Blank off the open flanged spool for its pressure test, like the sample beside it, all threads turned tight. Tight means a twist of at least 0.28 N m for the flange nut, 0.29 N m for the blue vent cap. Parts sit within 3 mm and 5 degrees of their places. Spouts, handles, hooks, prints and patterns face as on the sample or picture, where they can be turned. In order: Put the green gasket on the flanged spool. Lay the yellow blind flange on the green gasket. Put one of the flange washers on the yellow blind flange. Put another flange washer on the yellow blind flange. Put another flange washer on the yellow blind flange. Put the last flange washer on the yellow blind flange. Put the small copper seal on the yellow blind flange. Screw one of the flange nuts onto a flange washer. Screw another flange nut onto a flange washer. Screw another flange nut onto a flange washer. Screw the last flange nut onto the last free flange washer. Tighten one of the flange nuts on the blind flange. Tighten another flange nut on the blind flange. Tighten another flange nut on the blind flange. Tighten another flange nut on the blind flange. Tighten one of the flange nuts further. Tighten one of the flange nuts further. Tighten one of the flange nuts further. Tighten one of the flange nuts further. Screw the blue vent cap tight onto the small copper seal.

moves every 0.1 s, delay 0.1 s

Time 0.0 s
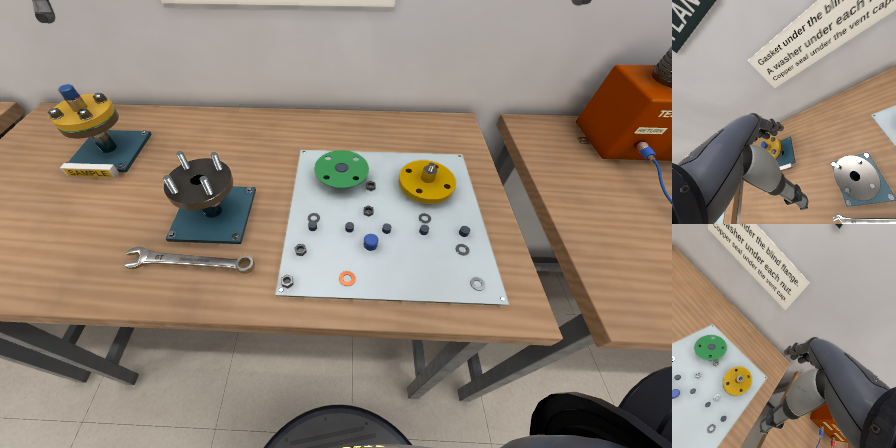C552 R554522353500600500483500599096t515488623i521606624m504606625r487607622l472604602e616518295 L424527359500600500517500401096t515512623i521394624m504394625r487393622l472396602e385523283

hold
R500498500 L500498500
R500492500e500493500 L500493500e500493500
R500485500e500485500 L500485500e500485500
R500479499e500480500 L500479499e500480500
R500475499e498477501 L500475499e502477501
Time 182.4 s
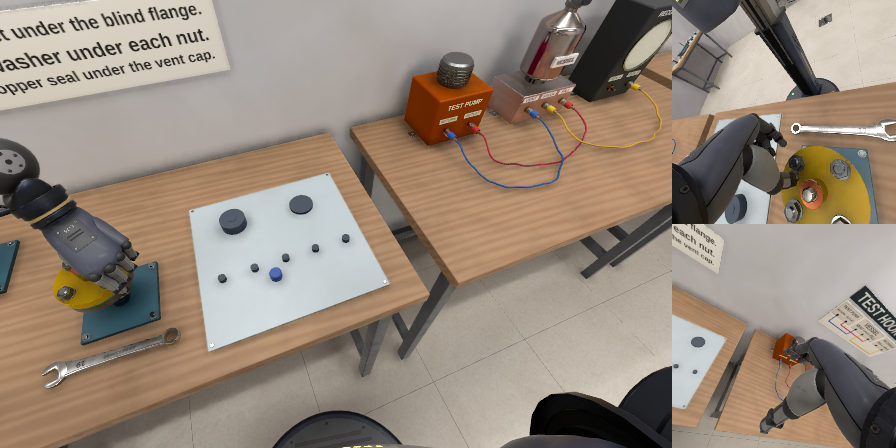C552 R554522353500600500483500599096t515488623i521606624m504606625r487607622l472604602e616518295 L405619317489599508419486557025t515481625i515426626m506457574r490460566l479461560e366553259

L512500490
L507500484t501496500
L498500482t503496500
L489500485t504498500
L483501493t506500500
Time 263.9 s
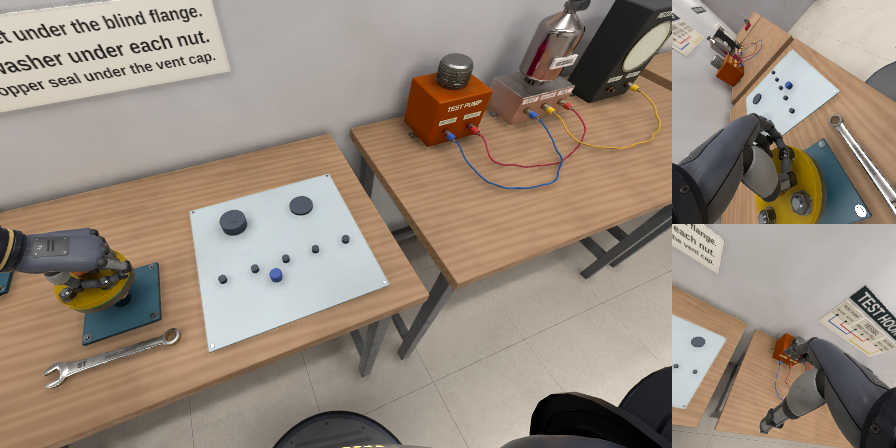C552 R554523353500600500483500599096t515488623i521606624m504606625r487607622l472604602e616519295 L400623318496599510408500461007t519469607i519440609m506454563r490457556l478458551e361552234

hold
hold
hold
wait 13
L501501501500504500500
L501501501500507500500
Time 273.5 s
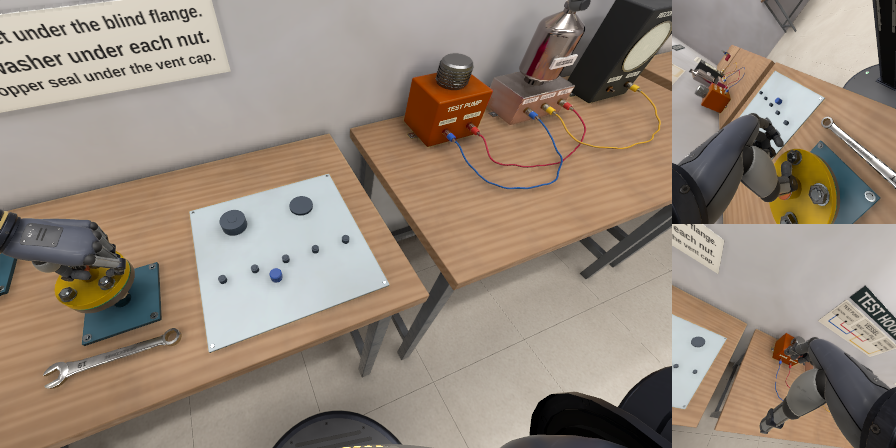C552 R554523353500600500483500599096t515488623i521606624m504606625r487607622l472604602e616519295 L400618318499600509401500490013t517473606i517433608m506456574r490459565l479461559e361552240

L500493499498519500500e503500518
L501493499498518500500
L501496500498518501500
L501501500498518501500
L501506499498518501500
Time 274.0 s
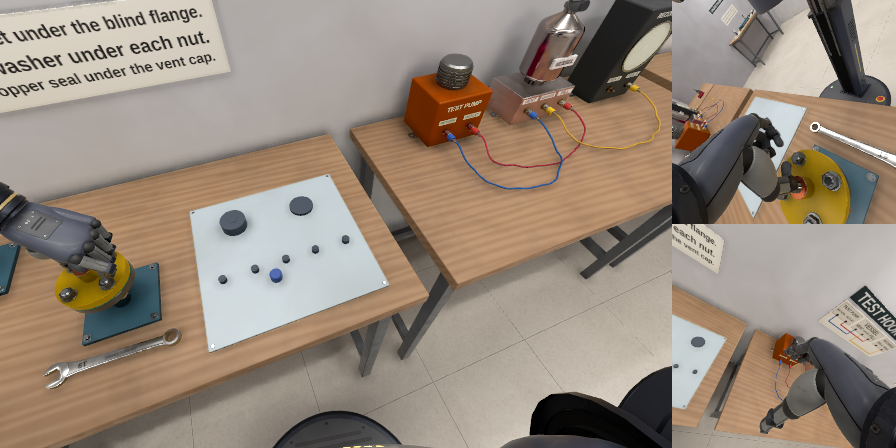C552 R554523353500600500483500599096t515488623i521606624m504606625r487607622l472604602e616519295 L400614318501600505403500525013t517473606i517433608m506456574r490460566l479461560e363551250

L500508499498518501500
L500508500498518501500
L501508500499518501500
L501509499498518501500e507501519
L500509500498518501500t500500501e507499517
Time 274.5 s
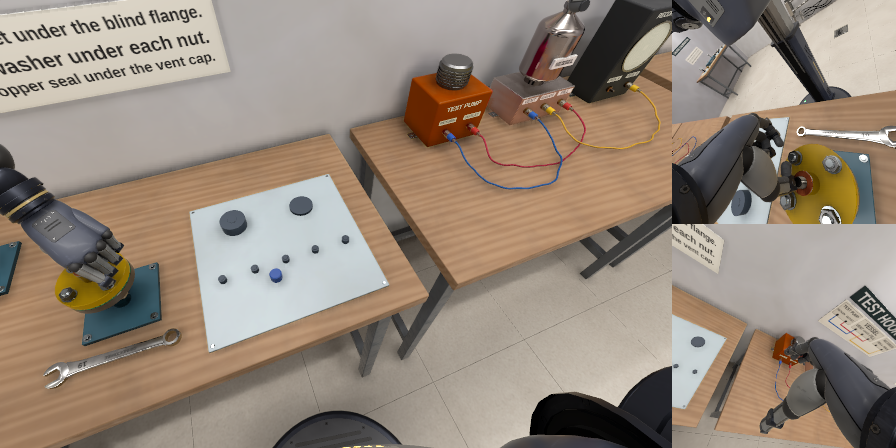C552 R554523353500600500483500599096t515488623i521606624m504606625r487607622l472604602e616519295 L401617318501600502417500556013t517473606i517433608m506456574r490460566l479461560e366553260

L499509500499516501500
L500509500500509501500
L500509499
L500506499
L500504500
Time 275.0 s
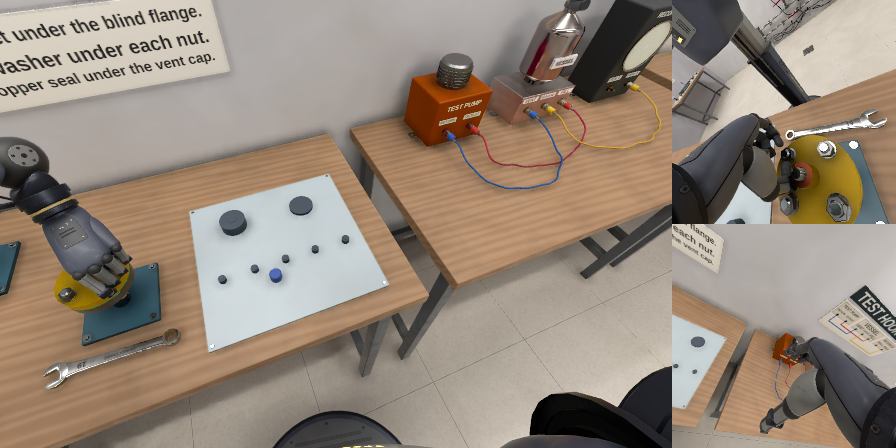C552 R554523353500600500483500599096t515488623i521606624m504606625r487607622l472604602e616519295 L401622317500600500432499573014t517473607i517433608m506456574r490460566l479461560e369553266

hold
hold
hold
Lt501495500i500505500
hold
Li501505500
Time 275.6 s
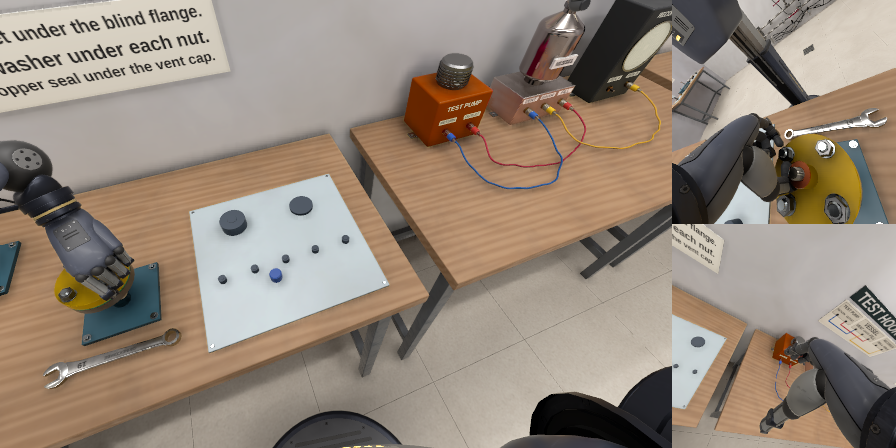C552 R554523353500600500483500599096t515488623i521606624m504606625r487607622l472604602e616519295 L401623317500600500432500573012t517472607i517434608m506456574r490460566l479461560e369554266

Lt501501500i501505500
Lt500503499i500503500
Lt501496497i501505497m500500499r500500499l500500499
Lt501487494i502512493m500500497r500500497l500500498
Lt503480490i504518488l501500497
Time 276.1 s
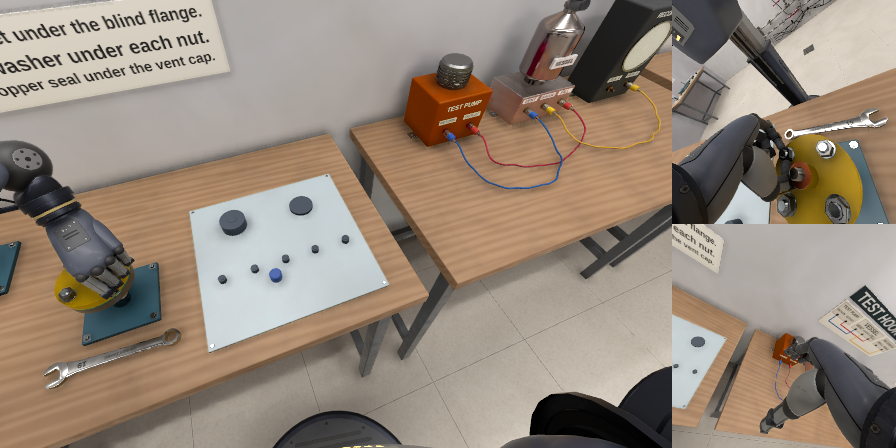C552 R554523353500600500483500599096t515488623i521606624m504606625r487607622l472604602e616519295 L401623317500600500432499573007t517470606i518439608m506456573r490460565l479461559e369554266

Lm500500497r500500497
Lt502484493i503516491m500500497r500500497l501499497
L500500499500501500500t502487494i503514493m500500497r500500497
L500500499499504500500t501489495i502513494m500500497r500500497l500500498
L499500498499509500500t501487494i501514492m500500497r500499497l500500498
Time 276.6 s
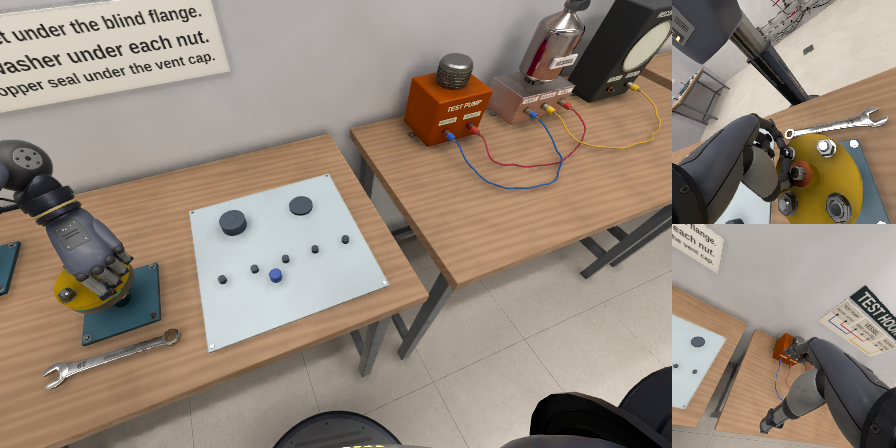C552 R554523353500600500483500599096t515488623i521606624m504606625r487607622l472604602e616519295 L401623318500600500433500574006t519469607i520439609m506456568r490460561l479460555e369554266

L499501498500514500500t500485492i501516490m500500497l500500498
L499501498500518500500t501483490i503518488m500500497r500499498l500499498
L498501498500519500500t500481489i502520486m500500497r500499498l500499498
L498501498500518500500t500479488i504521485m500499498e505497510
L498501499500514500500r499499499l500499499
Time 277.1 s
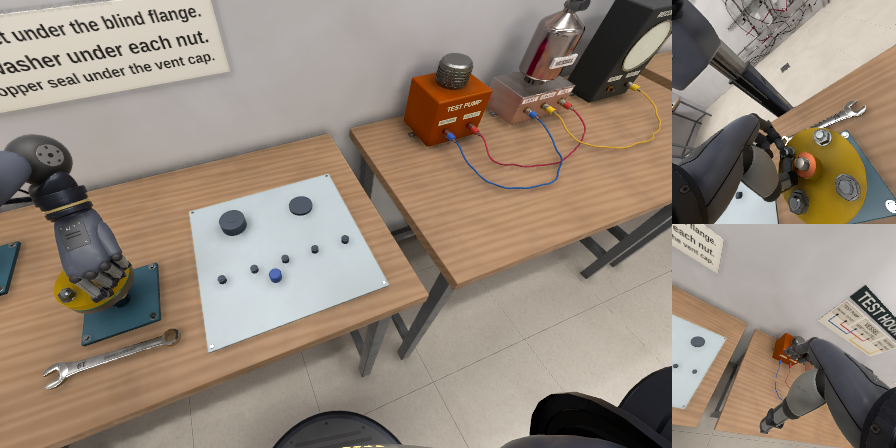C552 R554523353500600500483500599096t515488623i521606624m504606625r487607622l472604602e616519295 L401623317500600500456500590007t521469607i518439609m506456564r490459557l479459552e371554270

L498501499500510500500i505521485r499499499
L497501499500509500500t498479488
L497501499500509500500
L497501498500509501500
L496501499500509501500
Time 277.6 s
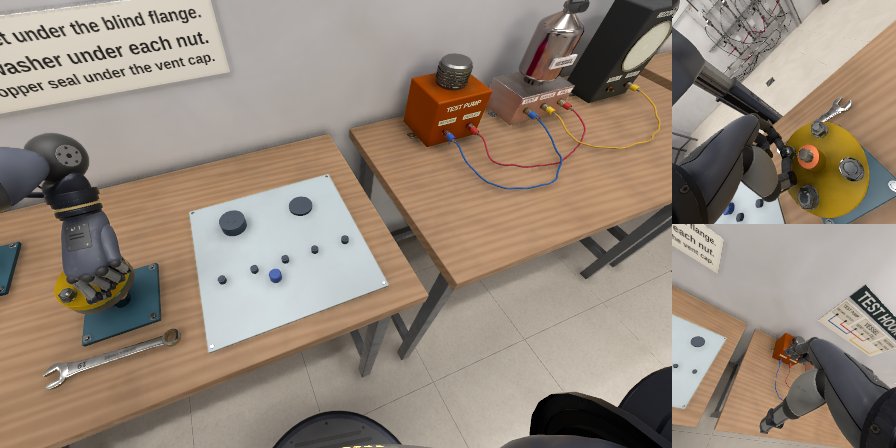C552 R554524353500600500483500599096t515488623i521606624m504606625r487607622l472604602e616519295 L401623317500600500473500596006t519469607i518439609m506455563r490458556l478459551e372553273

L496501499500508500500
L495501499500508500500
L495501499500508500500
L494501499500508500500
L494501499501508500500
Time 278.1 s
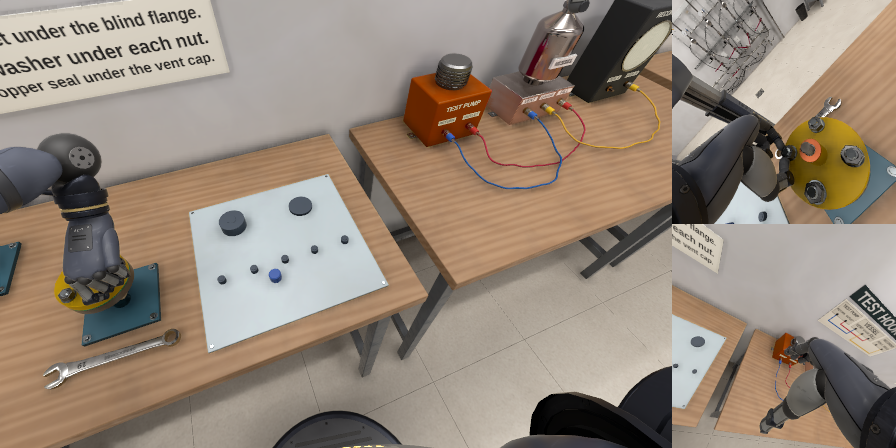C552 R554524353500600500483500599096t515488623i521606624m504606625r487607622l472604602e616519295 L401623317500600500488500599004t516467606i518439609m506455563r490458556l478459551e373553274

L494501499501508501500
L493501499500508500500
L493501499500509500500
L493501500500509501500
L492501500500508501500
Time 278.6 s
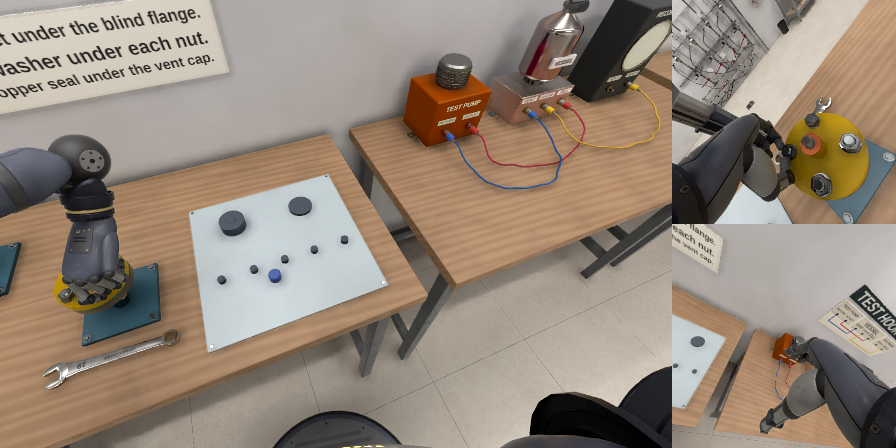C552 R554524353500600500483500599096t515488623i521606624m504606625r487607622l472604602e615519295 L402623317500600500504500600004t518466606i518439609m506455563r490458556l478459551e373553275

L492501500500506500500t502483489r500499500
L492501500500504500500e499494499
Le499494499
hold
hold
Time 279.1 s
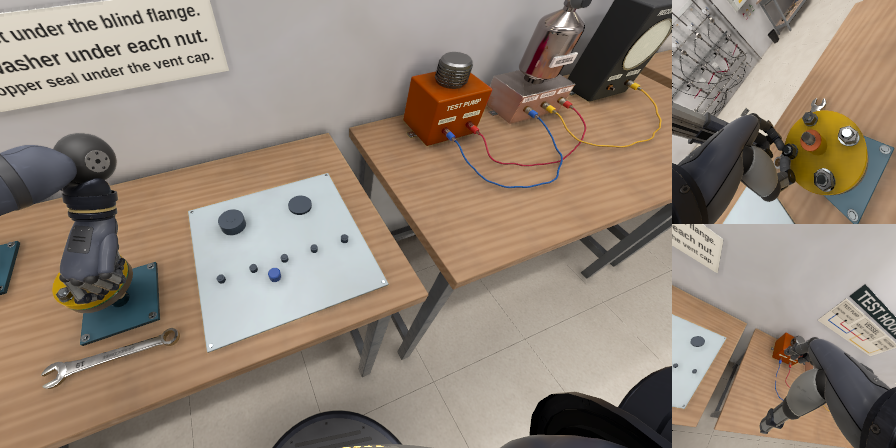C552 R554522353500600500483500599096t515488623i521606624m504606625r487607622l472604602e615518295 L402622317500600499512501599004t518466606i518439609m506455563r490457556l478459551e374551276

hold
L491501500501504500500
L491501500501507500500
L491501500500508501500
L491501501500508501500
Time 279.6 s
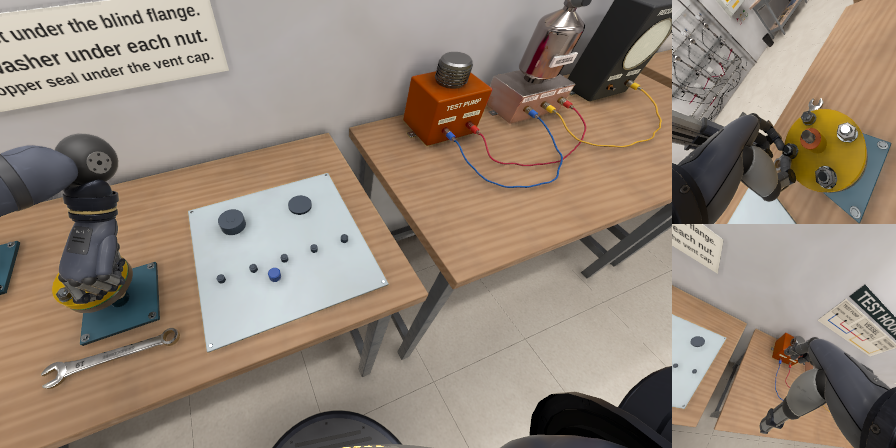C552 R554522353500600500483500599096t515488623i521606624m504606625r487607622l472604602e615518295 L402622317500600500518500598004t519466606i518439609m506455563r490457556l478459551e373551276

L491501501500508500500
L490501501500509500500t501480488i505522485
L490501501501509500500
L490501501501507501500
L490501502500504501500
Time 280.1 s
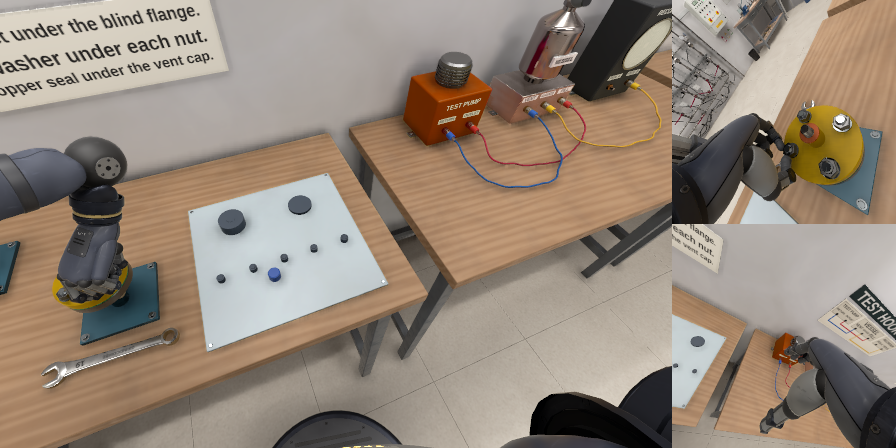C552 R554522353500600500483500599096t515488623i521606624m504606625r487607622l472604602e615518295 L402622316500600500534500594003t520466606i518440609m506455563r490457556l478459551e374550277

L489502502500502500500
hold
hold
L489502502501503500500
L489502502501506500500e499494500
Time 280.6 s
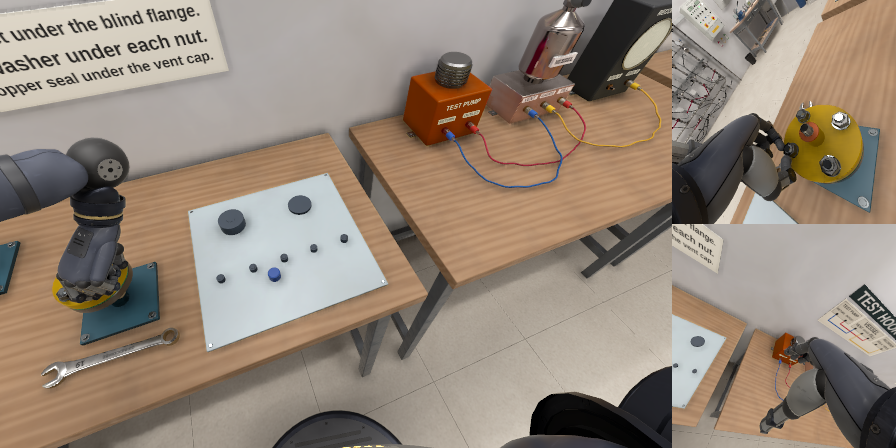C552 R554522353500600500483500599096t515488623i521606624m504606625r487607622l472604602e615518295 L402622316500600500537500593003t520466606i518440609m506455563r490457556l478459551e374550277

L489502502500504501500
Lt504483489i505520486
L489500506501500500500t505487492
L489500507t504489495i504518487
L490500506
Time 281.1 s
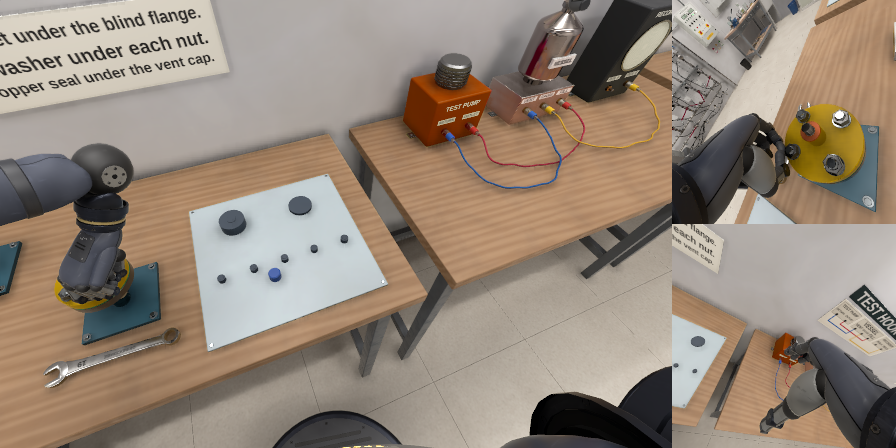C552 R554523353500600500483500599096t515488623i521606624m504606625r487607622l472604602e615519296 L402623316500600500542500591000t516455601i519445608m506455563r490457556l478459551e374550278

L494501503t504496498i503512491m500500502r500501502l500500501
L499501501t502507503i500498497m500500504r500503504l500501503
L500499500t502514503i499488500m500502508r500502508l500501505
L500497501t501516505i498487501m500501509r500501507l501501504
L500494501t502516505e501494501
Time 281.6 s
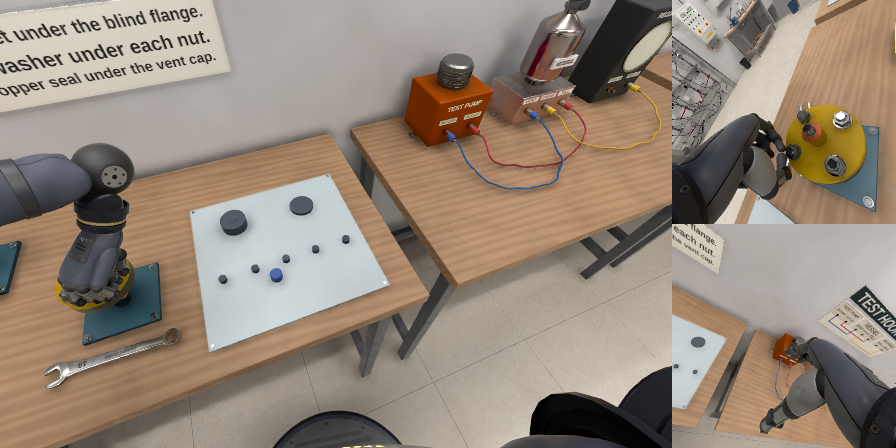C552 R554523353500600500483500599096t515488623i521606624m504606625r487607622l472604602e617519295 L404623314500600500542500591000t515463604i518439607m506457569r490460562l478460555e375550277

L500491501500499500500t501509502r500500502l500500502e501490501
L499491501500494500500t500503500r500500502e501491501
L498493501500488500500t500499499m500500501r500500501l500500502e501493501
L498496501500484500500
L498499502500482500500
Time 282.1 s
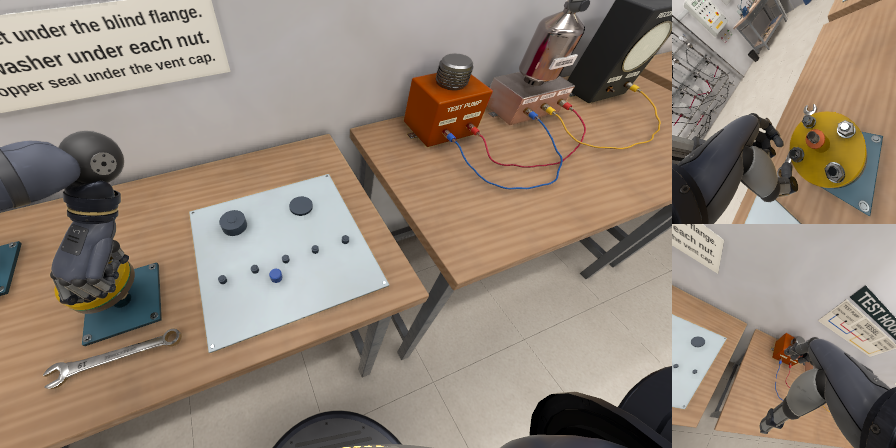C552 R554523353500600500483500599096t515488623i521606624m504606625r487607622l472604602e616519295 L403619315500600500530500595014t517474606i517433608m506457574r490460566l478460558e375546277

L498500501500482500500l501501501
L499500501500482500500
L499501501500482500500
L499501501500482500500
L499501501500482499500
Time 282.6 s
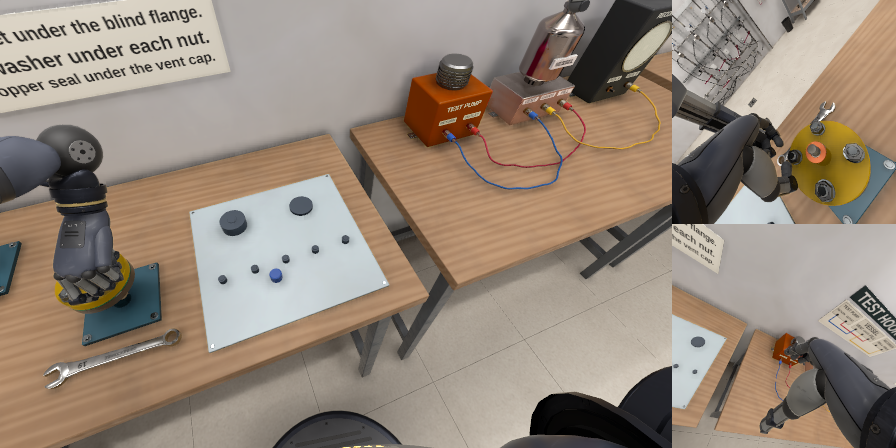C552 R554523353500600500483500599096t515488623i521606624m504606625r487607622l472604602e616519295 L402619316499600500495500600013t517473606i517433608m506457574r490460566l479461559e374547275

L499501501500482499500
L498501501500482500500e497499494
L498501501500482500500
L499500501500481500500
L499501501501481500500
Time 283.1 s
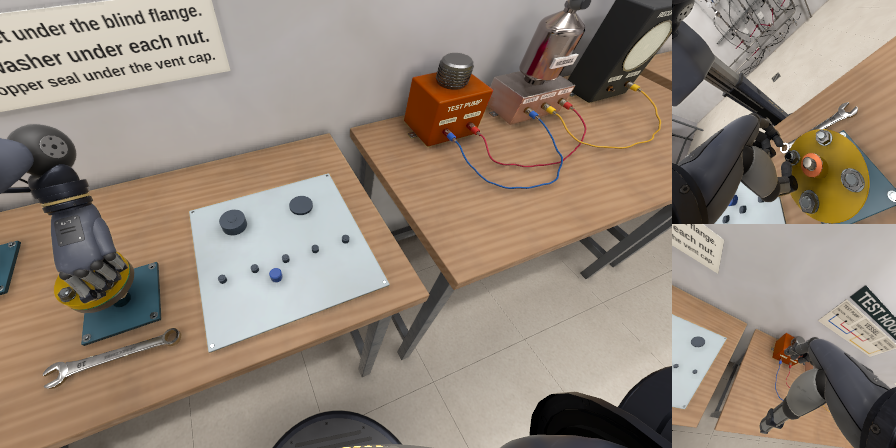C552 R554523353500600500483500599096t515488623i521606624m504606625r487607622l472604602e616519295 L401619317500600500461500592013t517473606i517433608m506457574r490460566l479461559e372548272

L499501501501482500500
L499501501500482500500
L499502501500482500500
L499502501500483500500
L499505500500490500500
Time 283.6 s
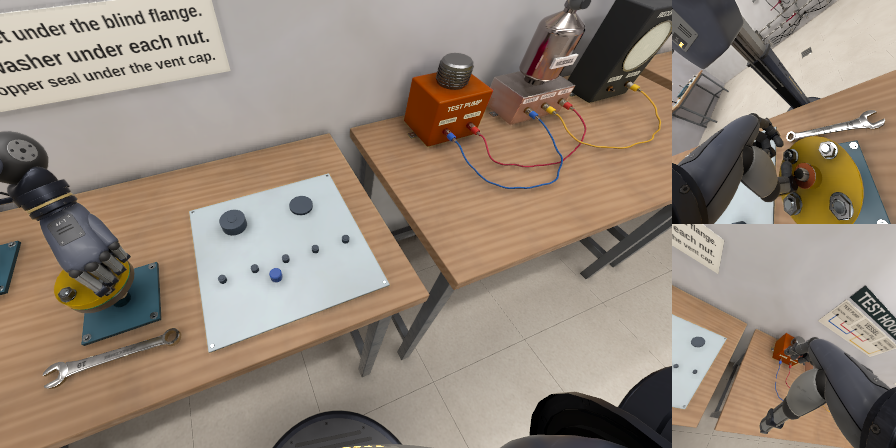C552 R554523353500600500483500599096t515488623i521606624m504606625r487607622l472604602e616519295 L401620317500600500431500573014t517473606i517433608m506457574r490460566l479461559e369549267

L499508499
L499508499
L499506499
hold
Lt502500501
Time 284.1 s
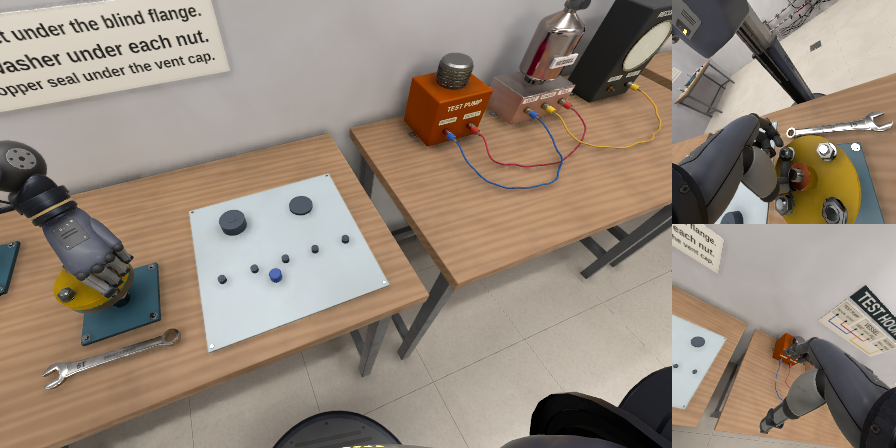C552 R554523353500600500483500599096t515488623i521606624m504606625r487607622l472604602e616519295 L401623317500600500427500569013t516473606i517433608m506457574r490460566l479461559e369551265

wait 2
Lt502496500i501505500
Lt502495500
Li500505500
Li500505500
Lt501497499i500501499
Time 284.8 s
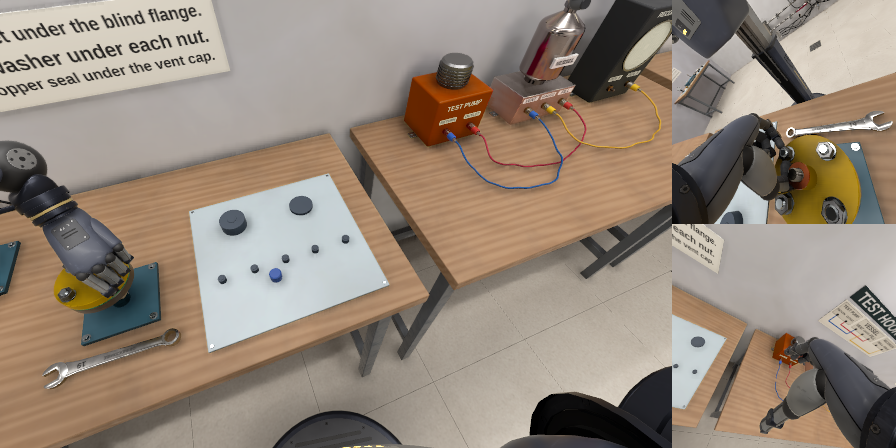C552 R554523353500600500483500599096t515488623i521606624m504606625r487607622l472604602e616519295 L401623318500600500427500569009t516471607i518437608m506457574r490460566l479461559e369551266

Lt501497499i500500499
Lt502498498i501505498
Lt502490495i502512495m500500497r500500498l500500498
Lt504483491i504518490r500500497
Lt504480489i505520487m500500497r500500497l501500497
